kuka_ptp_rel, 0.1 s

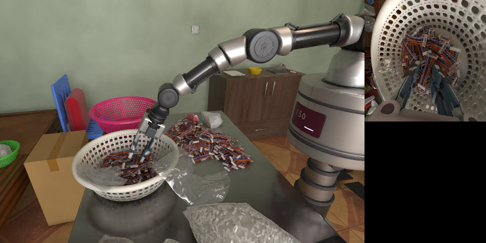R joints 6 90 35 1 27 89, 786 -84 861, 46 -5 -88, -88 9 -47, 32. Torso joints 203. Camera 750 591 1311, -18 -88 -43, -98 19 1

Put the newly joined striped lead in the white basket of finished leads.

GRIP(38.4)
